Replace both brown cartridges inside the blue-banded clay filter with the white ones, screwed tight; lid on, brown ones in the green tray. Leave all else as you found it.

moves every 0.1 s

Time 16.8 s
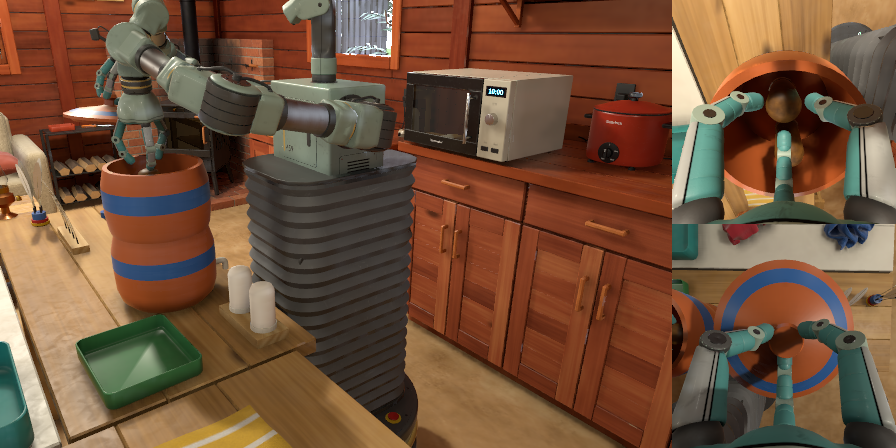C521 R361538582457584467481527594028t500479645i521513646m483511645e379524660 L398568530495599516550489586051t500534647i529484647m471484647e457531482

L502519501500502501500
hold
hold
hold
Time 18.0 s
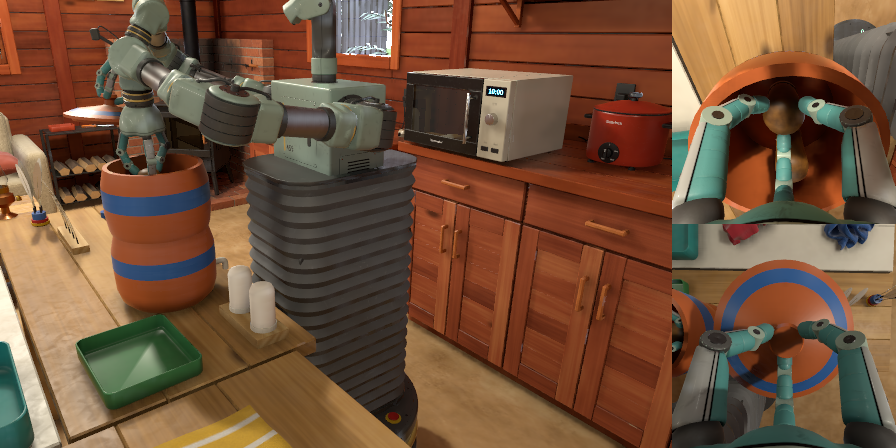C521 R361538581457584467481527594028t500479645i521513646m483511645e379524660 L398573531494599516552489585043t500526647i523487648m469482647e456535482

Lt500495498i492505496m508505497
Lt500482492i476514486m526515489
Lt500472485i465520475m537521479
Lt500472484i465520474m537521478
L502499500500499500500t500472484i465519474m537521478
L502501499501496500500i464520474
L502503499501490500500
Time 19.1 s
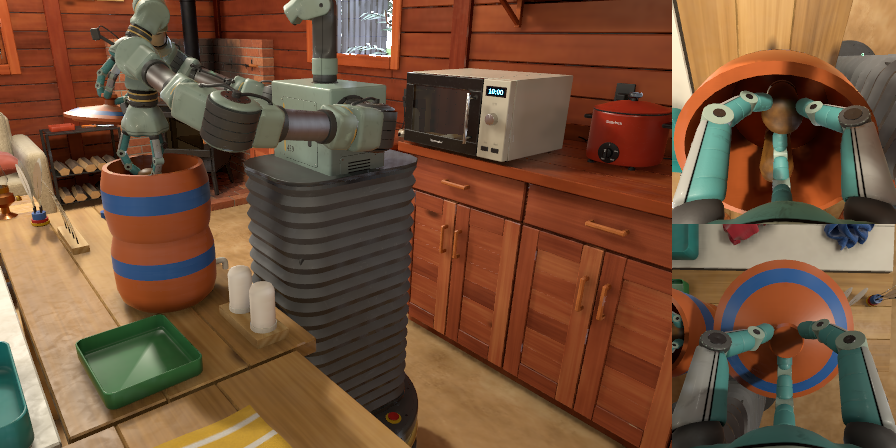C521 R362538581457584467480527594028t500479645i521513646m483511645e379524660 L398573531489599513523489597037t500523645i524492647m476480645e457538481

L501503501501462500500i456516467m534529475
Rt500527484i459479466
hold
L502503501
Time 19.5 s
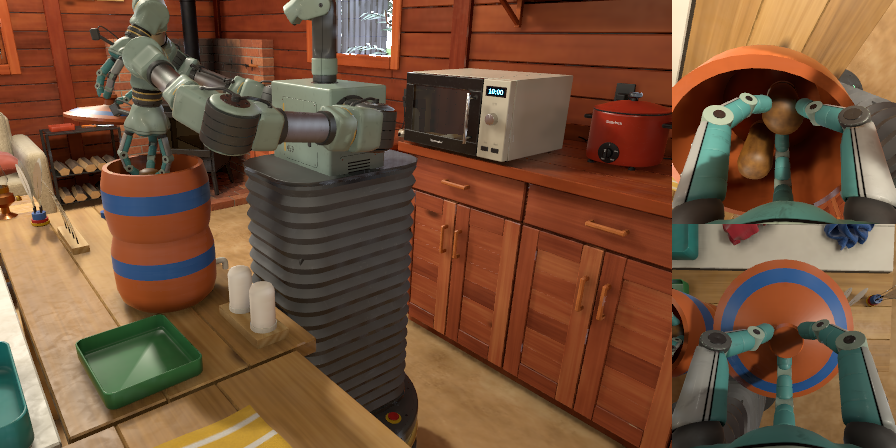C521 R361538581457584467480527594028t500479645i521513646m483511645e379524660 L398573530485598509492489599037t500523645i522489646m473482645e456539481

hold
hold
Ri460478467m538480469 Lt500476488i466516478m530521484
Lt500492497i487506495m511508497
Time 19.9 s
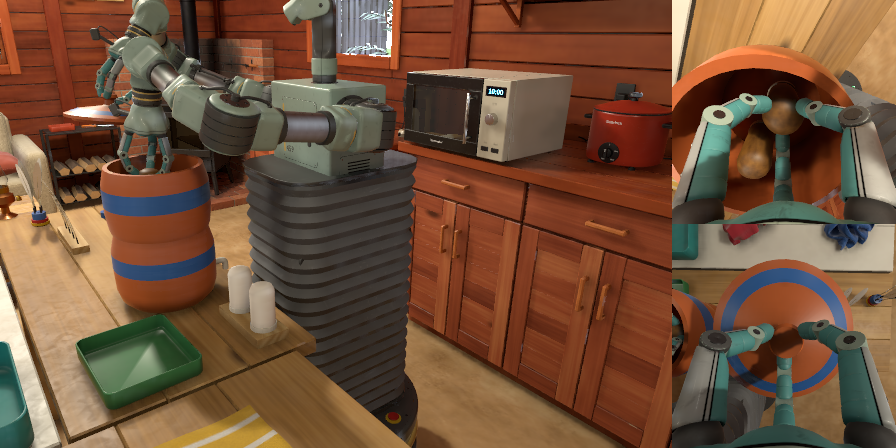C521 R361538581457584467480527594028t500479645i521513646m483511645e379524660 L398573530485598509491489599038t500523645i522489646m473482646e456539481

Lt500501500i501500500m500500501
Lt500502500i502499500m499499500
Lt500503500i502499500m498499500
Li502499500
Lt500502500m499500500
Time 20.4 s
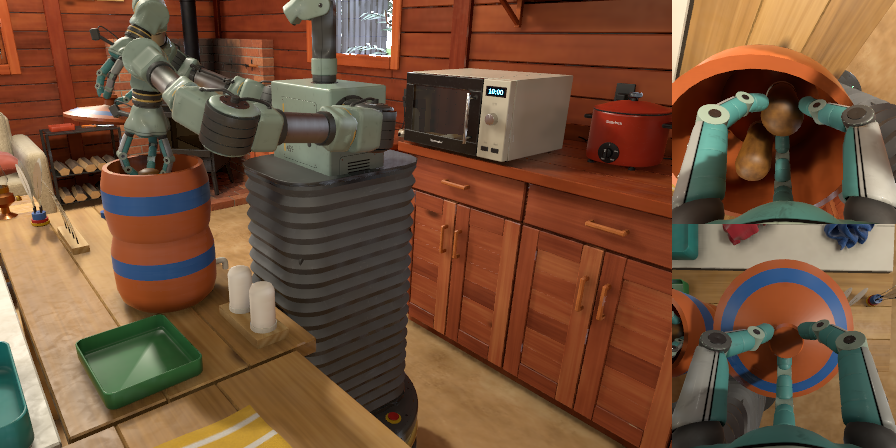C521 R361538581457584467481527594028t500479645i521513646m483511645e379524660 L398573531485598510491489599046t500527646i526487647m470480646e456539481

hold
L503497500500500499500
L503484498498502495500
L504472496496507491500
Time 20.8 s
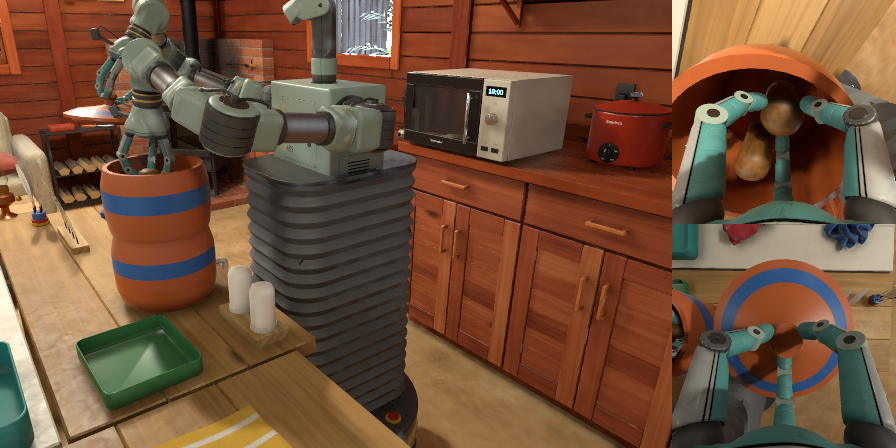C521 R361538581457584467481527594028t500479645i521513646m483511645e380524660 L398573531487599510491489599047t500528646i527487647m469480646e456538481

L503472496494524493500i498500500m502501500e495464516
Rt500527485m539480468 L503481498494543497500t500503500i501498500m502502500
L503492499495559501500i502497500m503503501
L502497499496567503500t500503501
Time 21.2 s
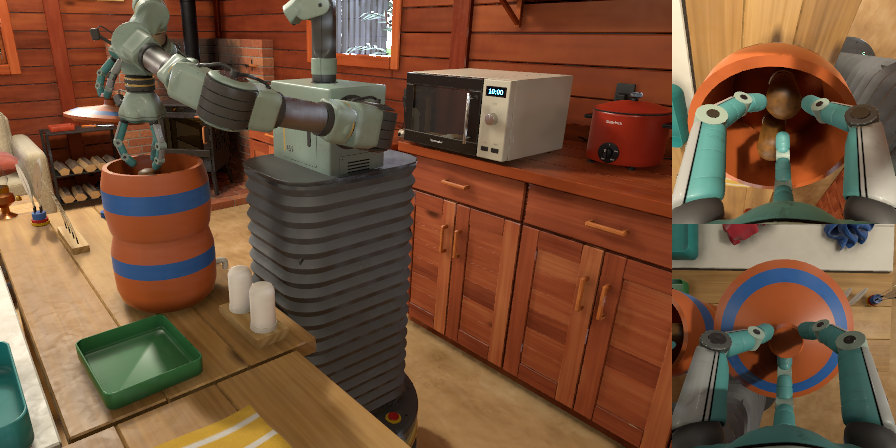C521 R361538582457584467480527594028t500479645i521513646m483511645e379524660 L399567530495600506517495598047t500530646i527486647m471481646e456528485

L502498499497570504500m501502500e504487501
L502498499497571505500
L502498500497570505500t500501500
L502498500497566504500e503492501
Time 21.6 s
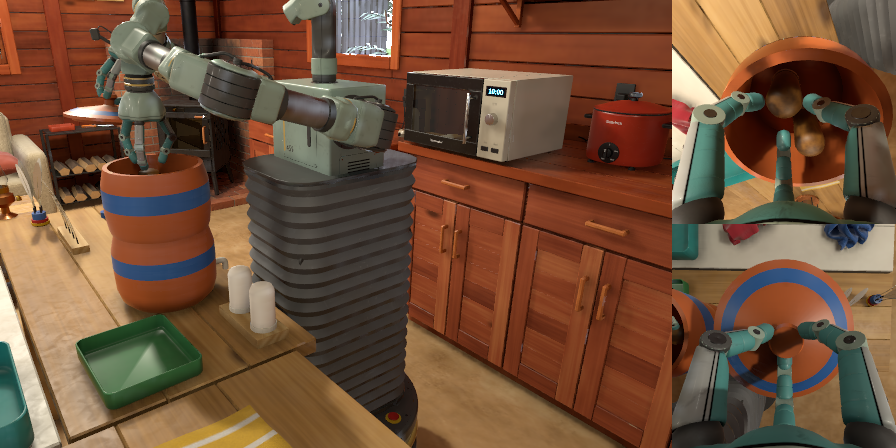C521 R361538581457584467480527594028t500479645i521513646m483511645e379524660 L399566529495600506585501553048t500532647i528484647m472484646e457524485

L502498500498548503500
L502499500
hold
hold
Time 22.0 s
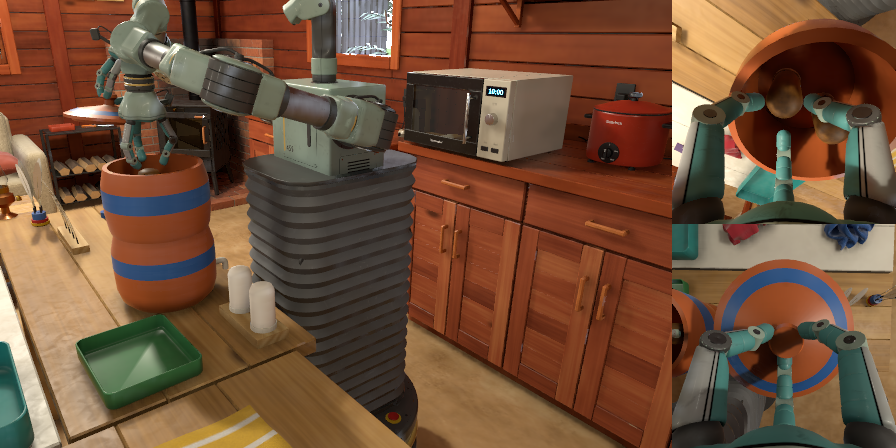C521 R361538581457584467480527594028t500479645i521513646m483511645e379524660 L399566530495600506599504514049t500533647i528484647m472484646e458522485

hold
hold
L502503500t500496500i496502500m503502500
L502508500t500491500i493504500m506504500
L502513500t500491498i488506496m511507497
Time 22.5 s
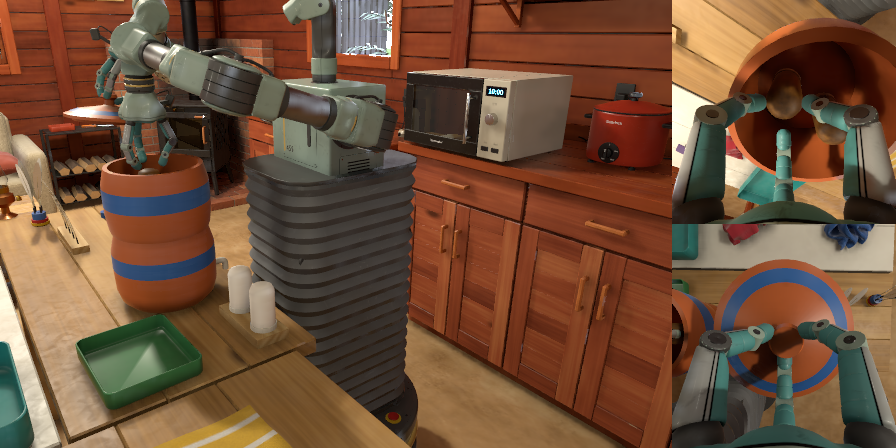C521 R361538581457584467480527594028t500479645i521513646m483511645e379524660 L399567530495600506599504514042t500529647i525486647m475485646e458523485

L502514500t500498500i497501500m502501500
L502512500500498500500t500497501i497501501m503502501
L502509499500491500500t500492497i490506496m510506496
L502506499501472498500t500488495i486508493m514508493
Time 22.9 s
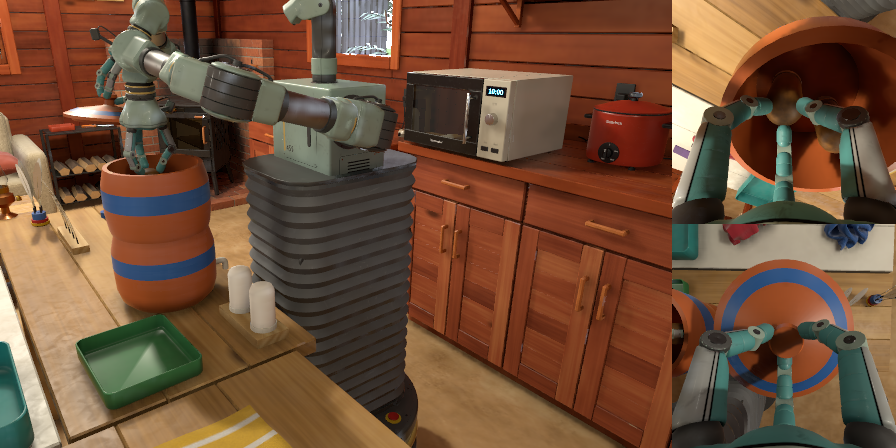C521 R361538581457584467480527594028t500479645i521513646m483511645e379524660 L399570530495600507599504514031t500524647i520489646m479488646e457525484

L502506499502451496500t500495497i492504496m508504496e495515500
L503506500503434495500t500500499i494501498m504502498e494519500
L503506500504426495500
L503505500504423494500t500499500
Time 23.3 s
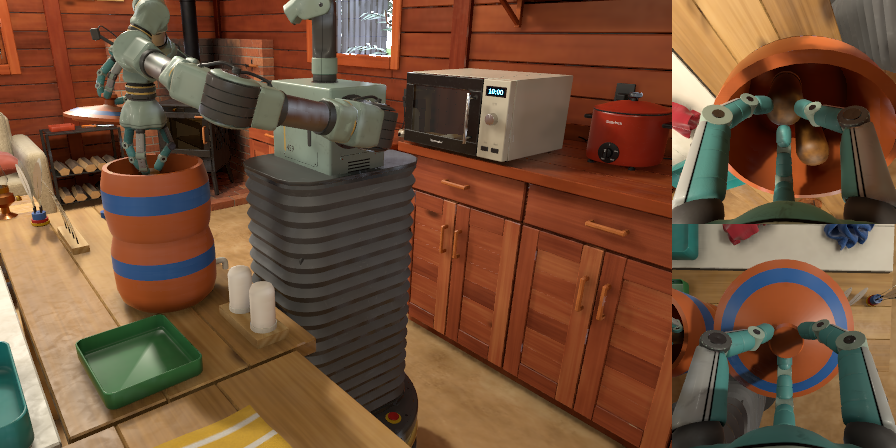C521 R362538582457584467480527594028t500479645i521513646m483511645e379524660 L399571529494600506580501560028t500521644i521491645m481489645e456529484

Rt500526485i460478466m539481468 L502505500504423494500
L502505500504422494500i494500499e493519503
L502505500504422494500t500499500e493521503
L502506500505422494500e491523504
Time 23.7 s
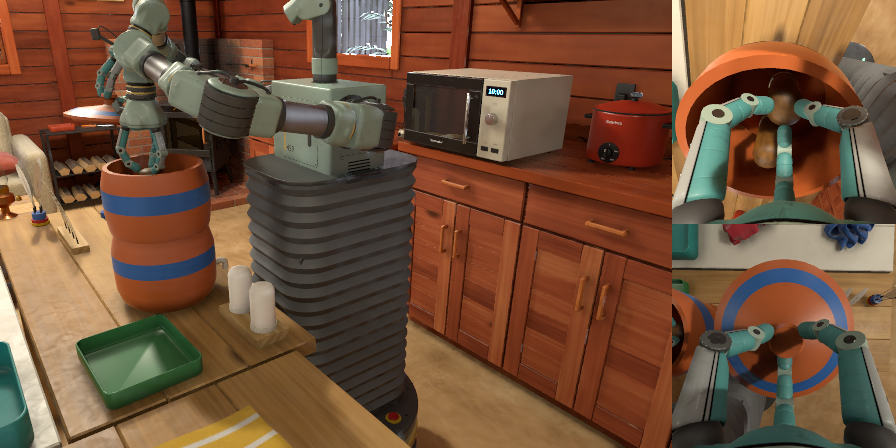C521 R362538582457584467481527594028t500479645i521513646m483511645e379524660 L399570529494600506501494600028t500521645i521491644m480489645e455533484

L502505500505422494500
L502505500504422494500
L502505500504422494500e495511503
L502505500504422494500e497507502
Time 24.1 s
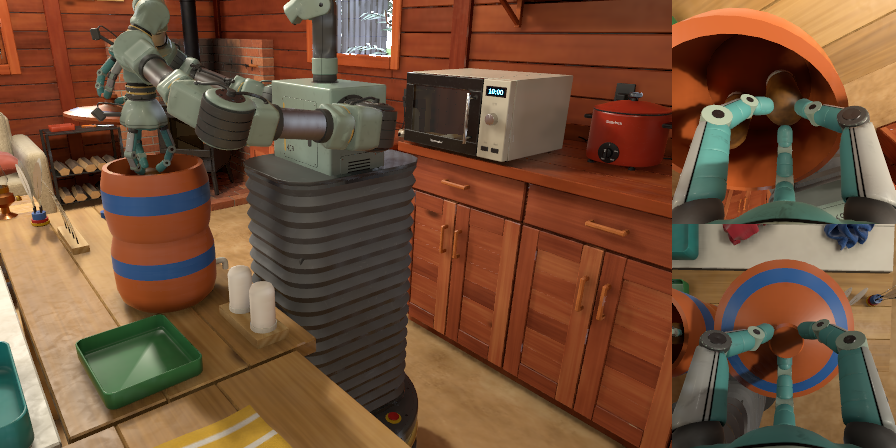C521 R362538581457584467480527594028t500479645i521513646m483511645e379524660 L399570529495600506427492567029t500522645i520490644m480490645e453537485

L501505500504422495500e498505501
L501505500504422495500e500502500
L501505500504422495500e500502500
L501505500504422495500e500505500
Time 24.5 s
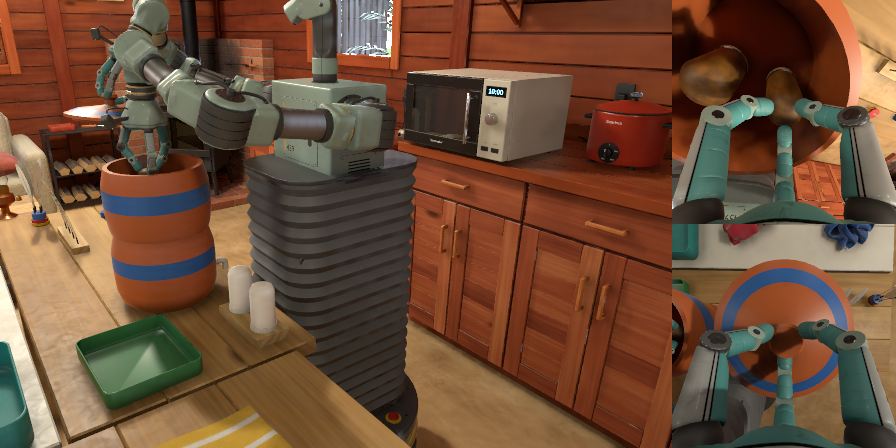C521 R362538581457584467480527594028t500479645i521513646m483511645e379524660 L399570530495600506401495491029t500522645i520490644m479489645e454537485

L501505500504422494500e499505501
L501505499504422494500e498506501
L501505499504422495500e499506500
L501505499504422495500e500506499
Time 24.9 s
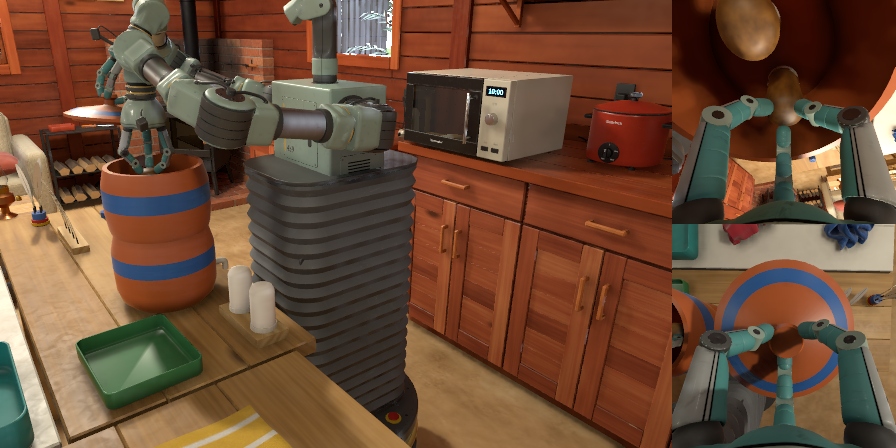C521 R361538582457584467480527594028t500479645i521513646m483511645e379524660 L399570530495600506439502421029t500521645i519489644m479487646e453537485

L502505499504422495500e499505500
L502505499505422495500e500504499
L501505499505422495500e500506499
L502505499504422495500e499506500
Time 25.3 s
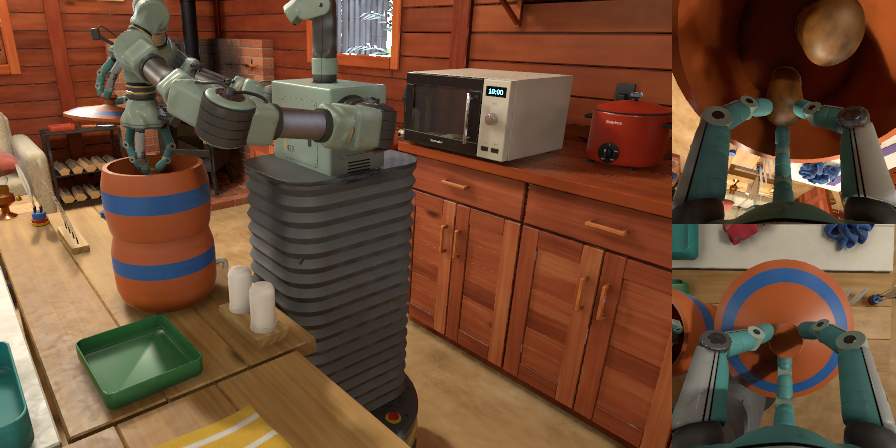C521 R361538582457584467481527594028t500479645i521513646m483511645e379524660 L399570530495600506518507402029t500520644i520488645m480486646e454537485

L502505499504422495500e498506501
L502505499504422495500e499507500
L502505499504424495500e496512502
L502505499504430495500e495515503
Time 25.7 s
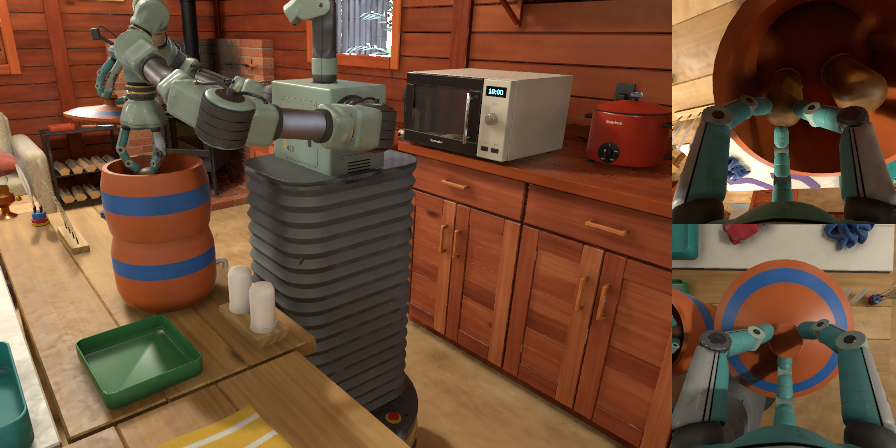C521 R361538582457584467481527594028t500479645i521513646m483511645e379524660 L399570530495600506584508447029t500520644i521489646m481485645e453537485

L501504499504436496500e494518504
Rt500525486i459478465m539481467 L502505499504445496500e491524507
L502505499503462497500e493522506
L502505499502478498500e494516505
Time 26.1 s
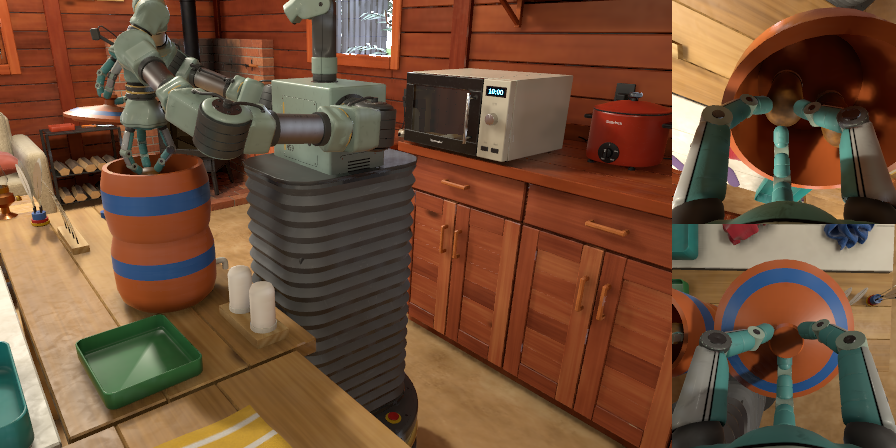C521 R361538582457584467480527594028t500479645i521513646m483511645e379524660 L399570530495600506600505505029t500521644i522490646m481485645e451542486

Le498510502
hold
hold
hold
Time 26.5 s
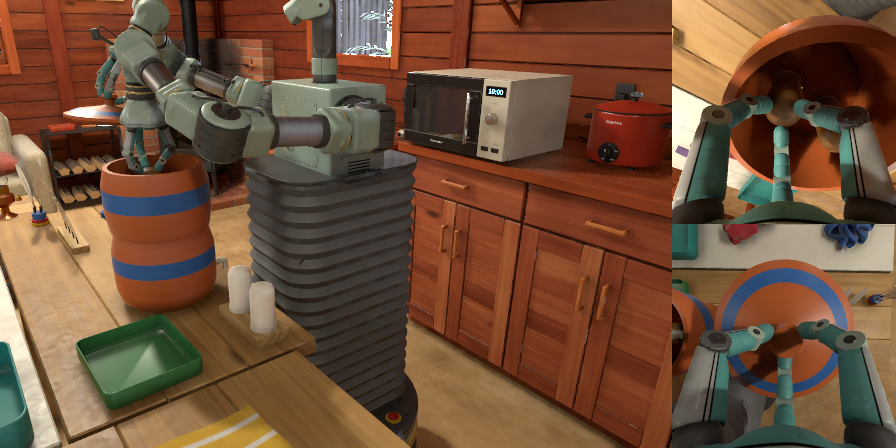C521 R361538582457584467481527594028t500479645i521513646m483511645e379524660 L399570530495600506599504513029t500521645i522490646m482485644e451543487

L502496499500502500500
L502488499500507500500t500502501i496500499m500504500
L502487499499527501500t500506501i500498500m496502501
L503488500498548503500t500507502i505496502m494498502
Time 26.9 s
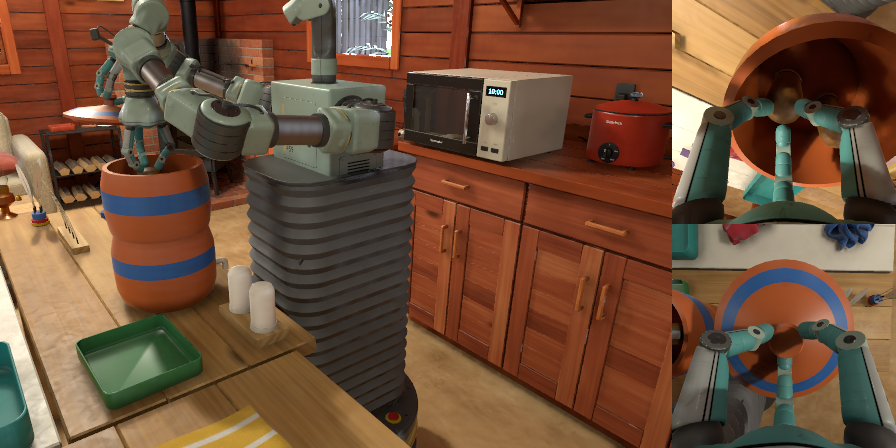C521 R361538581457584467481527594028t500479645i521513646m483511645e379524660 L399568529495600506600504505029t500523645i519489645m481489645e451541487

L503493500497565504500i506496502
L503496501497573505500i504498501
L502498500497576505500t500501500
L501499500497577505500
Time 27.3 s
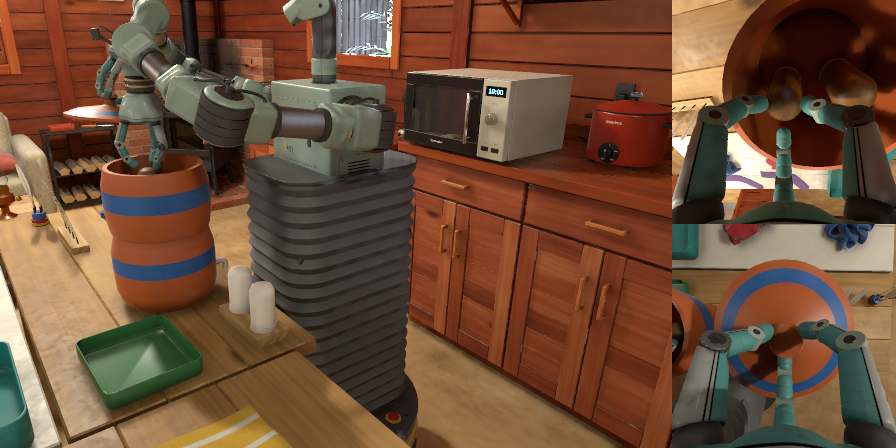C521 R362538581457584467480527594028t500479645i521513646m483511645e380524660 L399567530496600506584507446040t500528647i524486647m476486647e453535486

L502499499497577505500
L502499500496577505500
L502498500496577506500
L502498500496577505500
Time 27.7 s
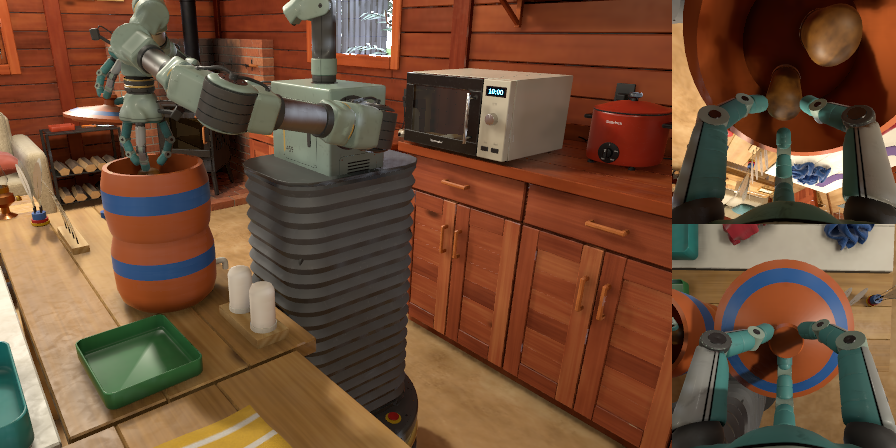C521 R361538581457584467481527594028t500479645i521513646m483511645e380524660 L399567529496600506516507402040t500528647i525486647m476486647e455529485

L502498500497577505500
L502499500497577505500
L502499500497577505500e503489501
L502499499497577505500
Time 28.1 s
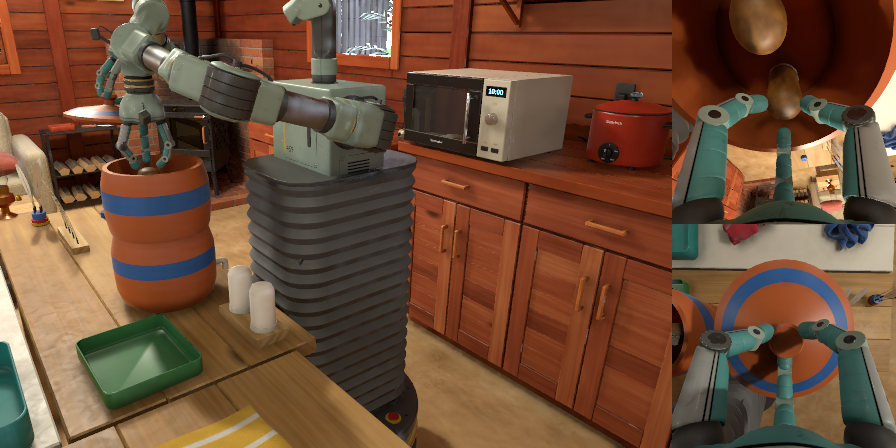C521 R361538581457584467480527594028t500479645i521513646m483511645e379524660 L399567530496600507430502428040t500528647i525486647m476486647e457525485

L502498500496577505500
L502498500496577505500
L502499500497577505500
L502499500497577505500e502494501
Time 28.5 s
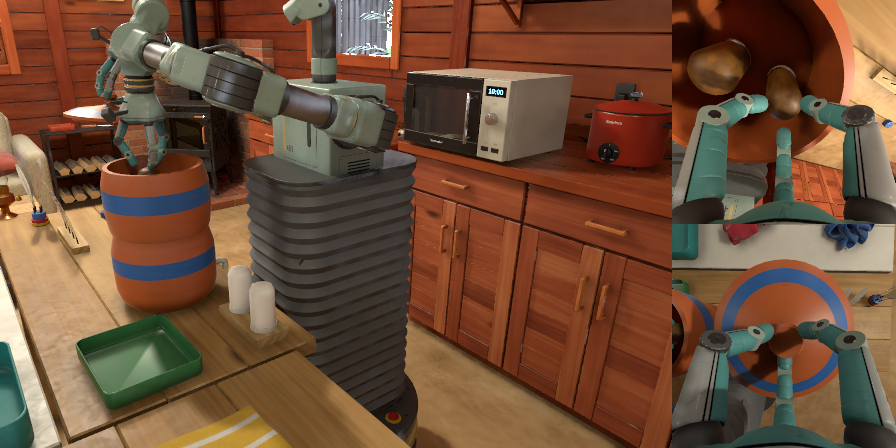C521 R361538581457584467480527594028t500479645i521513646m483511645e379524660 L399567530496600506400496493040t500528647i525486647m476486647e458520485

L502499499497577505500
L502498499497577506500
L502498500497577506500
L502498500497577505500
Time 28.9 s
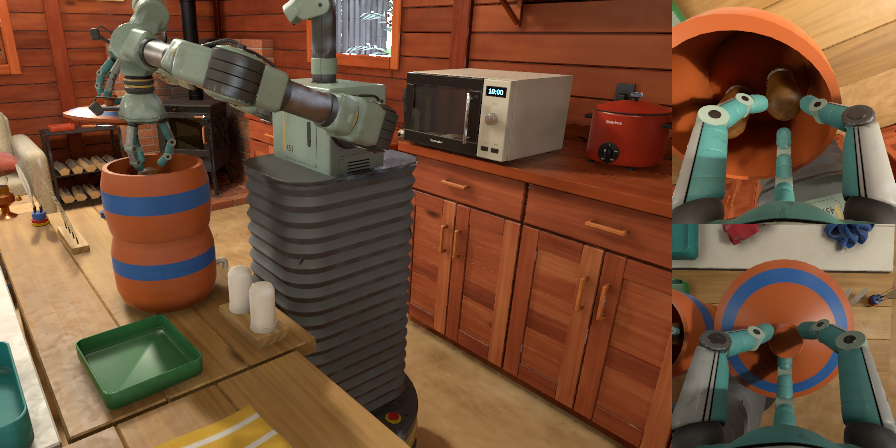C521 R361538581457584467480527594028t500479645i521513646m483511645e379524660 L399567529495600507428492569040t500528647i525486647m476486647e459518485

L502499500496577505500
L502499500496577505500
L502499500496577505500
Rt500525487i458478464 L502499500497577505500e500498502
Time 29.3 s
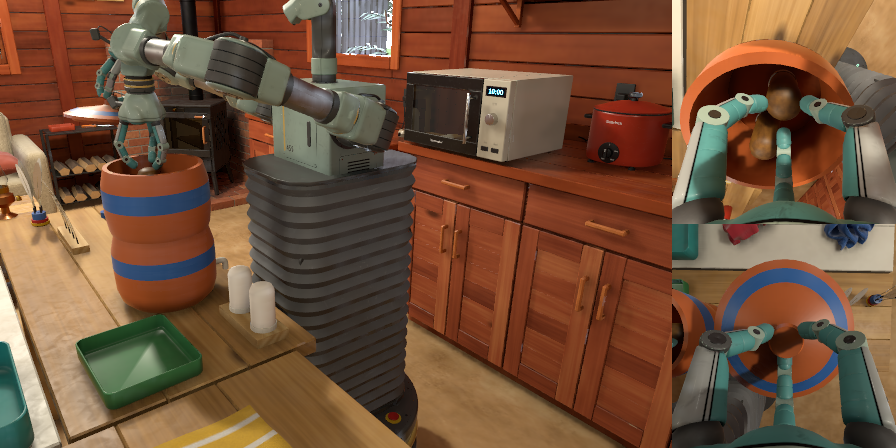C521 R361538581457584467480527594028t500479645i521513646m483511645e379524660 L399567529495600506502494600040t500528647i525486647m476486647e460515486

L502498500497577505500
L502499500497577505500
L502498500496577505500
L502499500496574505500
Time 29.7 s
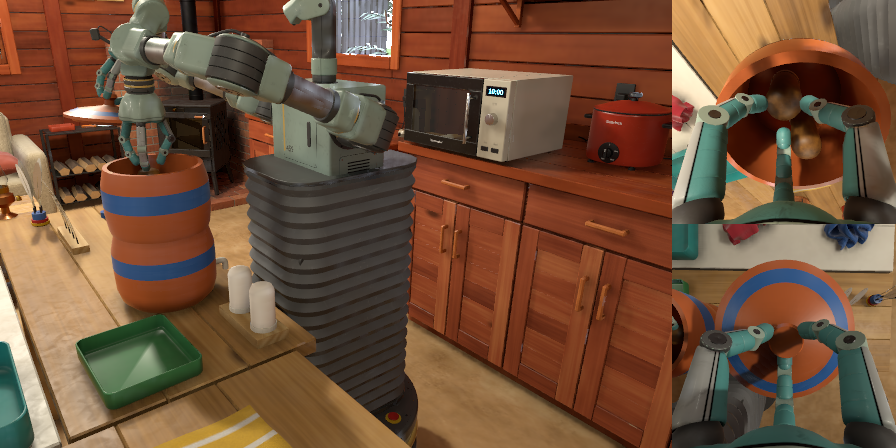C521 R361538581457584467481527594028t500479645i521513646m483511645e379524660 L399567530496600507582500558040t500528647i525486647m476486647e461514487

L502499500497555504500
hold
L502498500500513501500
hold
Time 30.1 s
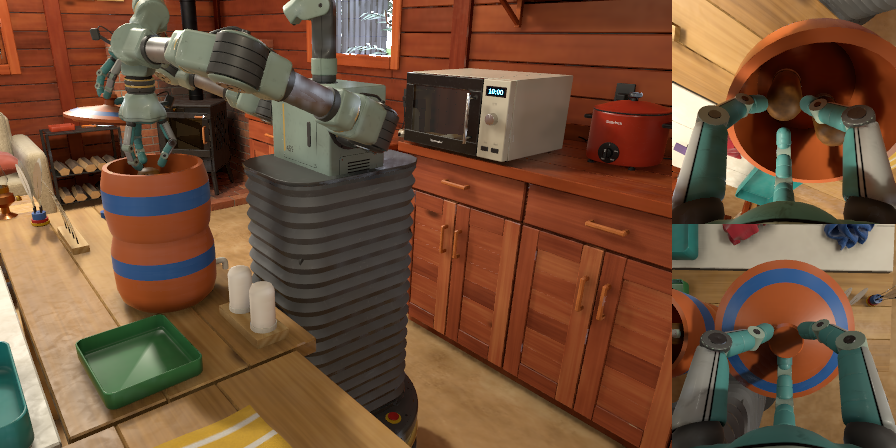C521 R361538581457584467481527594028t500479645i521513646m483511645e379524660 L399567530495600506599504515040t500528647i525486647m476486647e461513487

hold
hold
L502508500t500496500i496502500m503502500
L502516500t500495500i495503500m504503500
